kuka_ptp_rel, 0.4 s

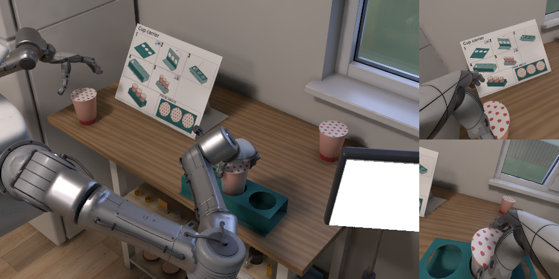R joints 34 70 -43 127 41 -60 80, 617 -265 136, 9 33 -94, 99 -11 5, 77, tips 11 5 134, 25 99 135, 6 99 135, -11 95 132. L joints 4 65 2 131 57 -69 53, 545 392 160, 9 -34 -94, -99 -12 -5, 104, tips 6 32 119, 25 -134 120, 6 -134 121, -11 -135 116. Torso joints 690. Base. Camera -255 -1077 1108, 56 58 -59, 72 -70 0

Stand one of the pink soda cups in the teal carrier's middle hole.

R: PTP_REL {A1 -2.23, A2 -1.72, A3 -0.83, A4 -1.46, A5 -3.18, A6 1.49, A7 -0.23}
R: GRIP(62.6)
